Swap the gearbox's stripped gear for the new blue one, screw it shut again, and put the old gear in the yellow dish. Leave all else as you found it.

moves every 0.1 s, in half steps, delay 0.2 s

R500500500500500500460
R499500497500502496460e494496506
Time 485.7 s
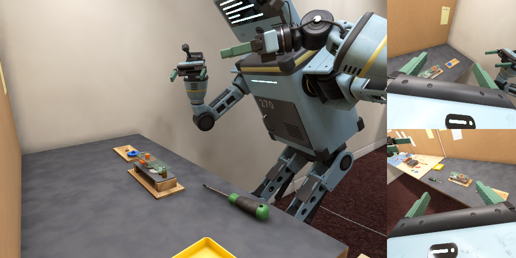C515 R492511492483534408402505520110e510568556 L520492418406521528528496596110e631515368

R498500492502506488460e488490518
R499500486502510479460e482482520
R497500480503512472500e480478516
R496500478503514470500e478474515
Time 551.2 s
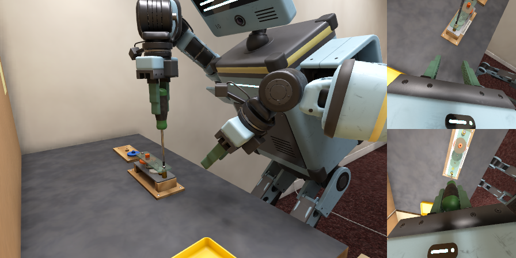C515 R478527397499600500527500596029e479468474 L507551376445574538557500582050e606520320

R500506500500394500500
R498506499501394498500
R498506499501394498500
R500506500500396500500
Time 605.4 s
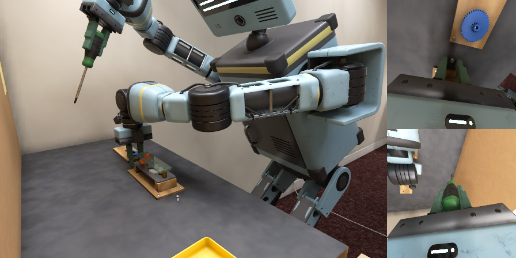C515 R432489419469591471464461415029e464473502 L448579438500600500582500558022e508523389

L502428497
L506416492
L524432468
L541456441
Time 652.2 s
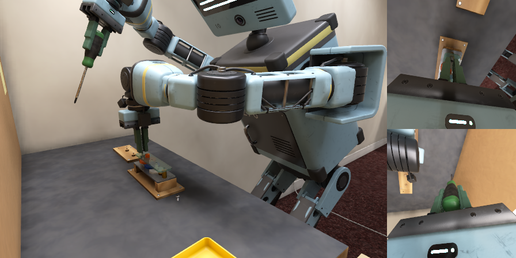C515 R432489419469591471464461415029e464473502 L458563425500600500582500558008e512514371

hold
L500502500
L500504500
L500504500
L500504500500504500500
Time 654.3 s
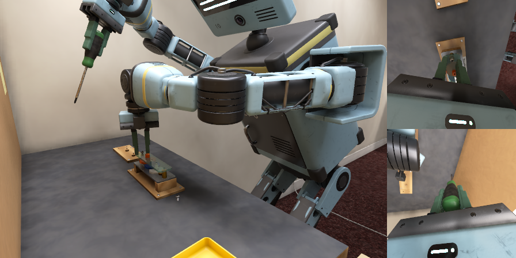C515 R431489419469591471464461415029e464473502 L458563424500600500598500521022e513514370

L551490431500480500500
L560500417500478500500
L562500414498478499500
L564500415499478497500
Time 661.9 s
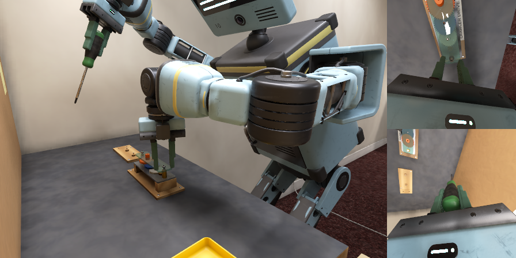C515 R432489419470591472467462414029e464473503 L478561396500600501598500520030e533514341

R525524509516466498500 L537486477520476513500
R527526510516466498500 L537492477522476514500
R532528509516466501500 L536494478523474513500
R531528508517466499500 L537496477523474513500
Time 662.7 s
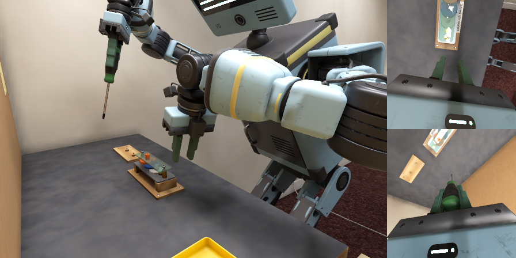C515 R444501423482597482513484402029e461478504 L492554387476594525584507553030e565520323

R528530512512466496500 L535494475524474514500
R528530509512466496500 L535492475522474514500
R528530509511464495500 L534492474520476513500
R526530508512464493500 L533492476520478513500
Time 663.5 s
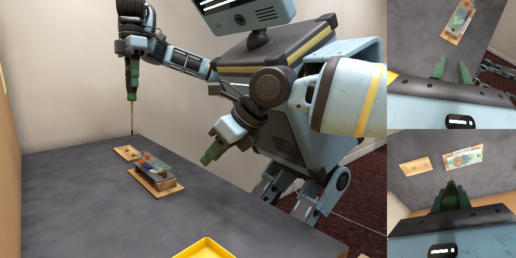C515 R456514427496600494562498422029e459482504 L507551376447576538559501581030e605518320

R508532496508476496500
R501524496505484496500
R498512499501490498500
R499504502
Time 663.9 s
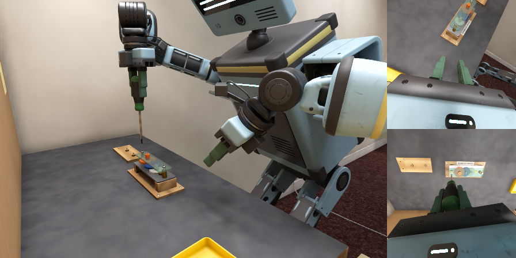C515 R459521427499600499577500436029e459484502 L507551376445574538558500582030e606517320

R500500500500498500500
hold
L500500500
R500500500
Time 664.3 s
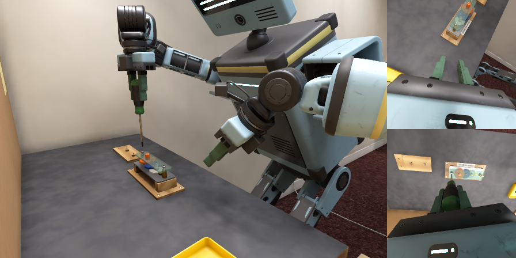C515 R459523427500600500580500440029e458486502 L507551376446575538558500582030e606517320

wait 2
R500502500
R498504499
R496508499
R497510501
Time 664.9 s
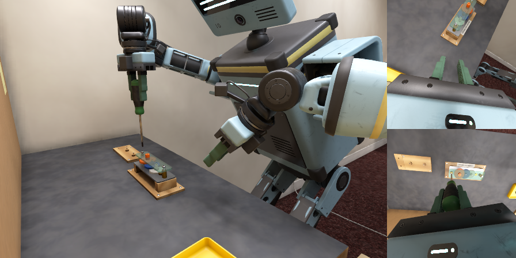C515 R459523427500600500580500440029e458486501 L507551376446575538558500582030e606517320

R500510500
R500510500
R500510500
R500510500
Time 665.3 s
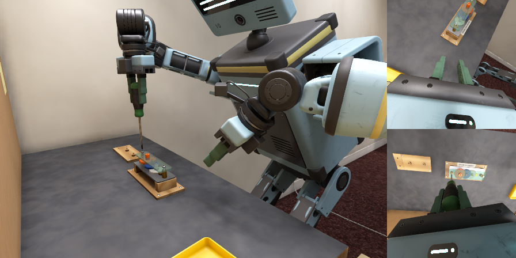C515 R458525427501600500580500440029e458487502 L507551376446575538558500582030e606517320

R500510500
R500500500
hold
hold
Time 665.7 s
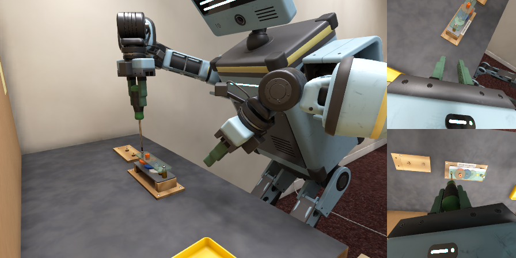C515 R458527427500600500580500440029e458488502 L507551376445574538558500582030e606517320

hold
hold
hold
hold
R500504500
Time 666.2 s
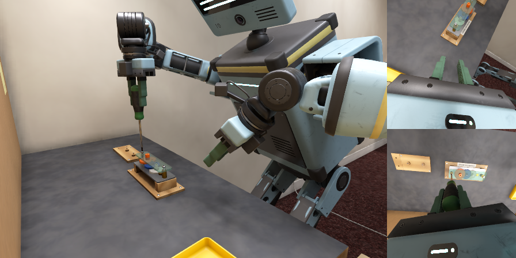C515 R458527426500600500580500440029e458488502 L507551376446575538558500582030e606517320

R501508498502508501500
R500508500500544500500
R500508500500584500500
R498508499501602498500
R498506499501606498500e505484503
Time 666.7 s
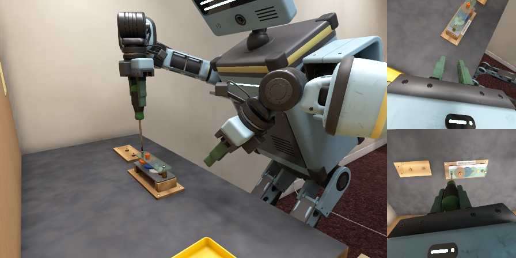C515 R458527426500600500556500417029e458487502 L507551376445575538558500582030e606517320

R500506500500606500500
R500506500500604500500
R500506500500604500500e506482502
R500506500500606500500
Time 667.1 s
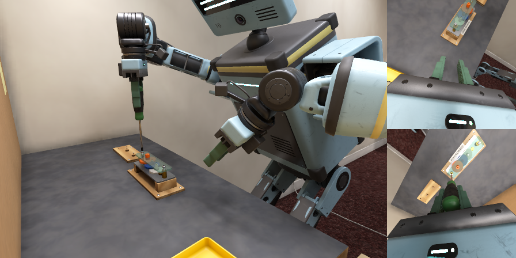C515 R458527426500600500480500402029e459484503 L507551376445575538558500582030e606517320

R500506500500606500500
R500506500500604500500e508482503
R500506500500604500500
R500506500500606500500
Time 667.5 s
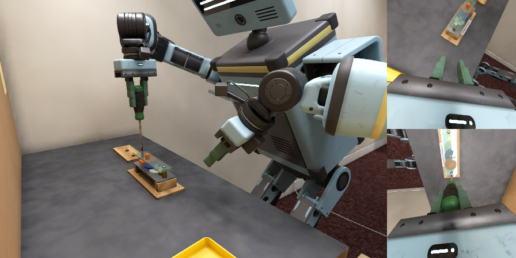C515 R458527426500600499416500446029e461479503 L507551376446575538558500582030e606517320

R500506500500606500500e510478499
R500506500500606500500
R500506500500604500500
R500506500500604500500e513476494
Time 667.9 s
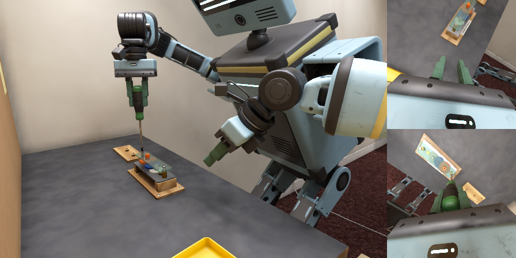C515 R458527426499600499403500523029e463475504 L507551376445574538558500582030e606517320

R498506499501606498500
R500506500500606500500
R500506500500604500500e517474497
R500506500500606500500
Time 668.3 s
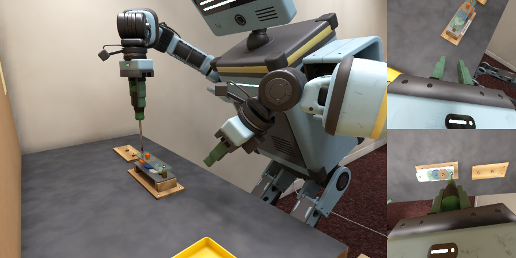C515 R458527426499600500448500585029e466470503 L507551376446575538558500582030e606517320

R500506500500606500500
R500506500500606500500
R500506500500604500500
R500506500500596500500e511488495
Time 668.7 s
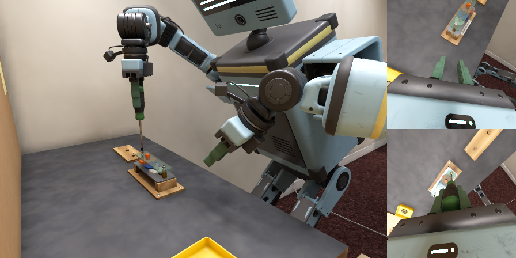C515 R458527426499600500525500597029e469464502 L507551376446575538558500582030e606517320

R500506500500562500500
R500506500500524500500
hold
hold
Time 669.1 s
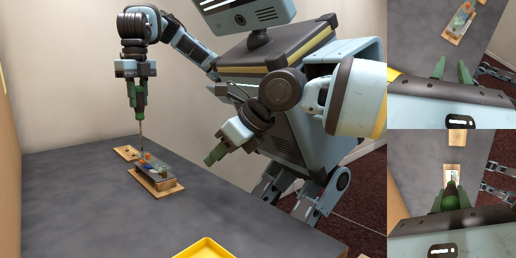C515 R458527426499600501566500575029e471462501 L507551376446575538558500582030e606517320

R500496500e491510503
R498490499501492498500e486518507
R498490499501456498500e471540507
R499496502500416500500e467548510
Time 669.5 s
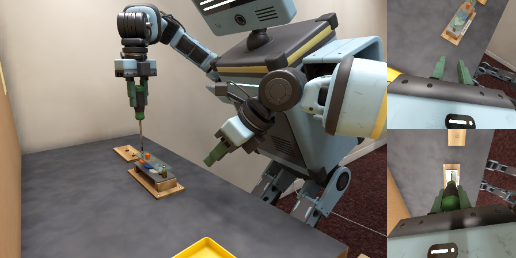C515 R458526426499600501565500576029e470464501 L507551376445575538558500582030e606517320

R500500500500400500500
R500498500500398500500
R500498500500396500500
R500500500500396500500
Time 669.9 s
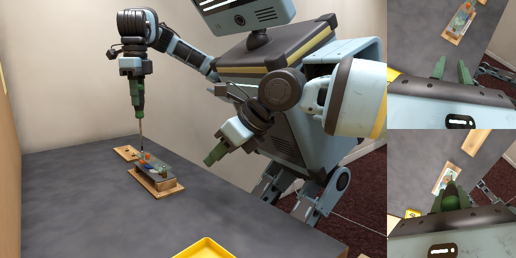C515 R458526426499600501510499600029e465471503 L507551376446575538558500582030e606517320

R500502500500396500500
R500500500500396500500e491516499
R498500499501396498500
R500500500500396500500e496508499
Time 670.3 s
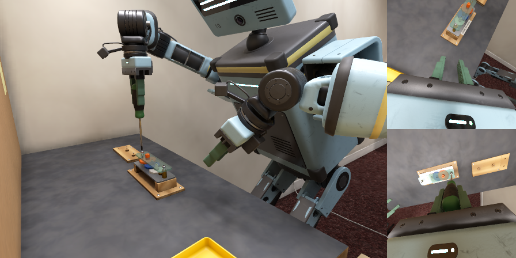C515 R458526426499600500436500577029e462477503 L507551376446575538558500582030e606517320

R502502501500396500500
R502498501500396500500
R498500499501396498500
R500500500500396500500e495514497
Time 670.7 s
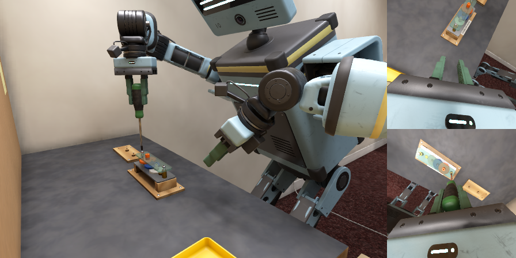C515 R458526426500600499400500498029e460481503 L507551376445575538558500582030e606517320

R501500498500396500500
R502498501500396500500
R502500501500396500500
R500502500500394500500
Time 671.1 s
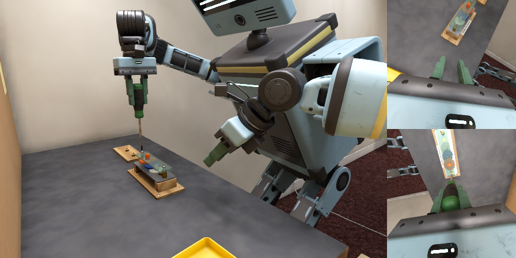C515 R458525426500600499425500434029e459483503 L507551376446575538558500582030e606517320

R498500499501394498500e497512493
R500500500500396500500
R500498500500396500500
R501500503500394500500e501496498
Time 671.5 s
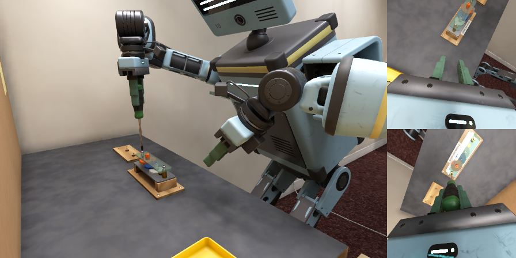C515 R458525426501600500505500400029e458488501 L507551376446575538558500582030e606517320

R500500500500396500500e503488502
R500498500500404500500
R500500500500440500500
R500502500500478500500
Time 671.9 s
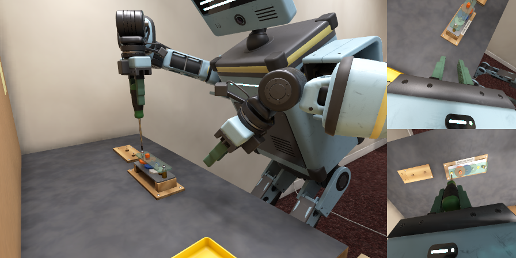C515 R458525426501600501573500432029e458488501 L507551376445575538558500582030e606517320

hold
hold
R500508500
R501516498500508500500
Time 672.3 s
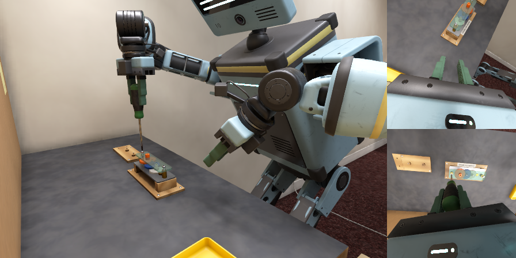C515 R458526426501600501580500439029e457489501 L507551376446575538558500582030e606517320

R500512500500544500500
R503508499500584500500e503488507
R501508498500602500500e504486505
R501508498500604500500e505484503
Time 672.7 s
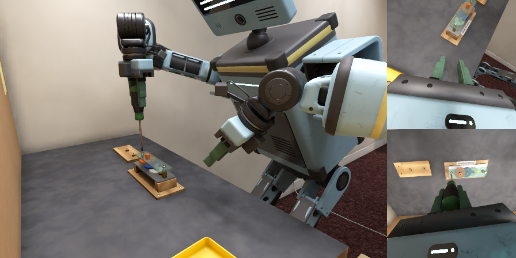C515 R458527426500600500564500423029e457489501 L507551376445575538558500582030e606517320

R499508497501606498500
R501508498500606500500
R501508498500606500500
R499508502498606499500e504484508
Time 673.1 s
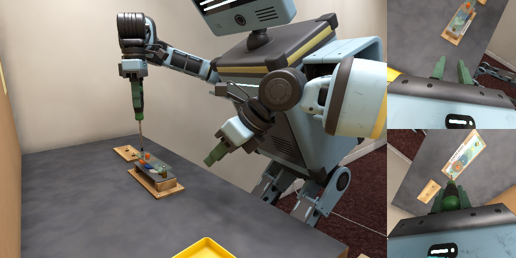C515 R459527426500600500480500402029e459484502 L507551376446575538558500582030e606517320

R499508502498604499500e506482506
R501508498500606500500e506484502
R501506498500606500500e507482500
R501506498500606500500
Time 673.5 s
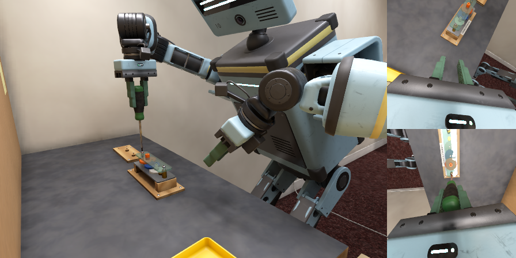C515 R459527426500600499416499446029e460480503 L507551376445575538558500582030e606517320

R499506502498606499500
R499506502498606499500e509480501
R499506502498606499500
R498506499501606498500
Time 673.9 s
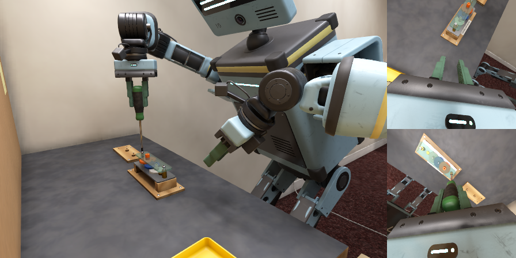C515 R458527426499600499403500523029e462476504 L507551376446575538558500582030e606517320

R498506499501604498500e513478494
R502506501500604500500
R502506501500606500500
R502506501500606500500
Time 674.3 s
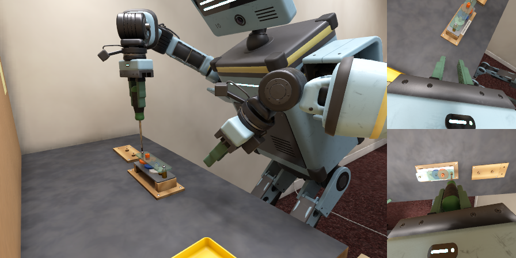C515 R458527426499600500448500585029e465471503 L507551376446575538558500582030e606517320

R498506499501606498500e517474492
R499506497501606498500
R503506499500606500500
R502506501500598500500
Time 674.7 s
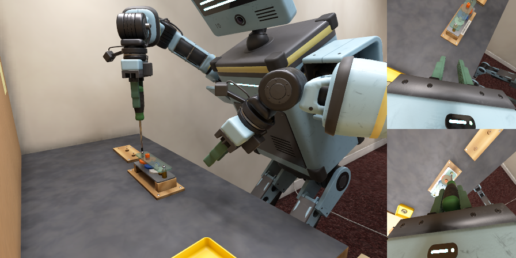C515 R458527426499600501525500597029e468465502 L507551376445575538558500582030e606517320

R501506498500562500500
R501506498
hold
hold
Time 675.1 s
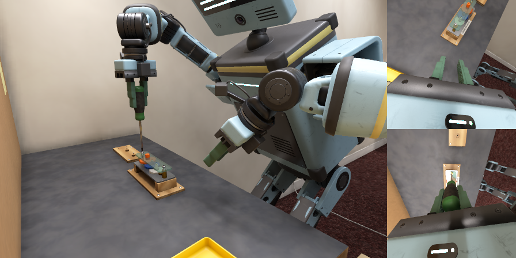C515 R458527426499600501566500575029e471462501 L507551376446575538558500582030e606517320

R500498500
R501490503498494499500e492508504
R502488501500458500500e472536510
R500494500500418500500e466548508
R497500498501400498500
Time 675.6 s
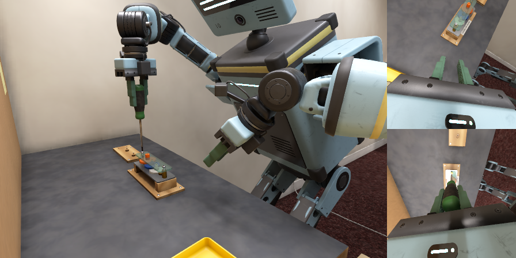C515 R459526426499600501555500584029e468466502 L507551376445574538558500582030e606517320

R497500498501396498500
R500500500500396500500
R500500500500396500500
R500500500500396500500e491516503
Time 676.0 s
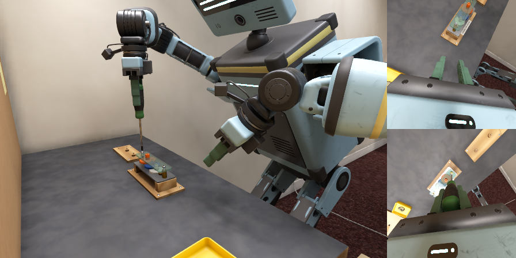C515 R458526426499600500480500598029e464473503 L507551376446575538558500582030e606517320

R500500500500396500500
R501500498500396500500
R502502501500396500500
R502500501500396500500e496508502
